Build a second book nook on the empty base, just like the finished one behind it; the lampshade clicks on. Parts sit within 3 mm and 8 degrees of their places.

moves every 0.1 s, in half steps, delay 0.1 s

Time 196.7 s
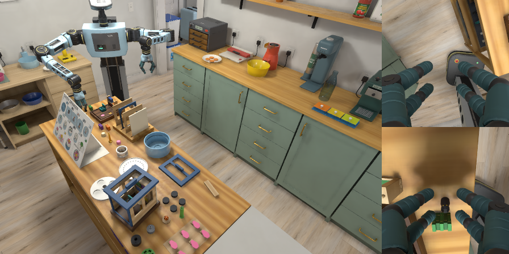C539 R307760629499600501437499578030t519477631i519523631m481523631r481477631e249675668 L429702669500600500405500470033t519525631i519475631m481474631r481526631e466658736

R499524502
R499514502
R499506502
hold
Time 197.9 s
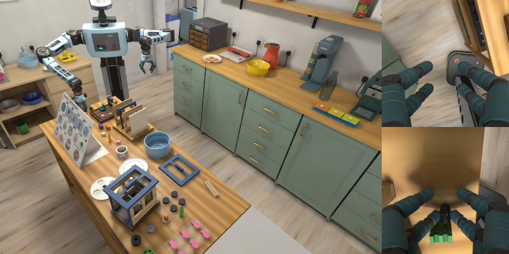C539 R307764630499600500437499578030t519477631i519523631m481513632r481487632e250676667 L429702669500600500405500470033t519525631i519475631m481474631r481526631e466658736

Rm500495498r500506498
Rm500493498r500508498
Rm500492497r500510497
Rm500490496r500511497
Rm500489495r500511496
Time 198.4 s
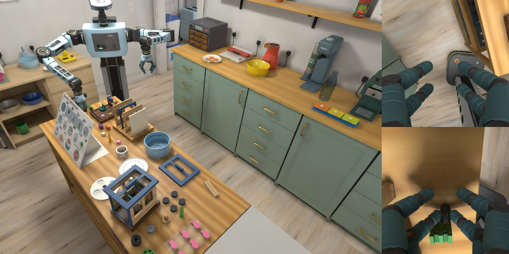C539 R307764630499600500437499578030t519477631i519523631m481513632r481488632e250676667 L429702669500600500405500470033t519525631i519475631m481474631r481526631e466658736

hold
hold
R500474496
R504444488501500498500e497472496
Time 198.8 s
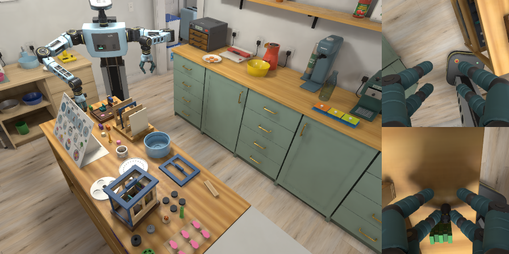C539 R307764630499600500437499578030t519477631i519523631m481512631r481488632e250676667 L429702669500600500405500470033t519525631i519475631m481474631r481526631e466658736

R521408475502498496500
R544388464504496493500
R585400459507492490500
R618426460511488487500
